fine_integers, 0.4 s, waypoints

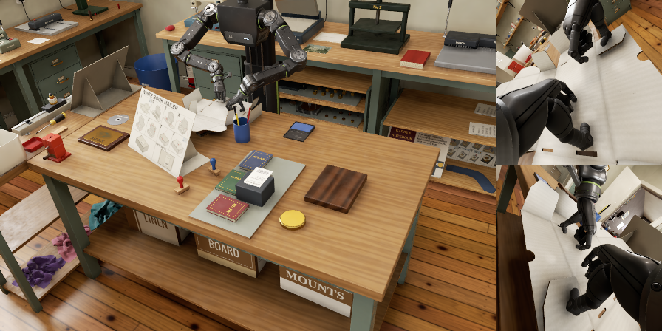R 447 84 13, 18 16 -97, 72 65 24, 28, tips 11 12 90, 13 68 91, 5 36 62, -8 34 55, -18 33 50. L 499 195 1, 1 0 -100, -41 91 0, 28, tips 13 -11 90, 13 -67 91, 5 -36 63, -8 -33 55, -18 -33 50. Base. Camera 2221 1441 1155, -67 -46 -58, -52 85 -7
44709,8378,1344,12262,27653,3381,2761,1144,1180,9009,1308,6773,9114,529,3628,6217,-829,3362,5523,-1806,3290,4986,49857,19495,72,-6645,30621,38,2798,1278,-1096,9041,1308,-6661,9100,524,-3647,6280,-837,-3342,5521,-1760,-3314,4986,0,0,0

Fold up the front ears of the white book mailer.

44797,6395,4385,11384,28321,3004,2859,1335,1086,9107,1315,6750,9173,527,3627,6207,-831,3366,5506,-1787,3291,4982,49826,19598,-802,-6515,30746,35,3127,1232,-957,9124,1211,-7057,9298,525,-3648,6290,-842,-3344,5580,-1774,-3320,4955,1,6,1
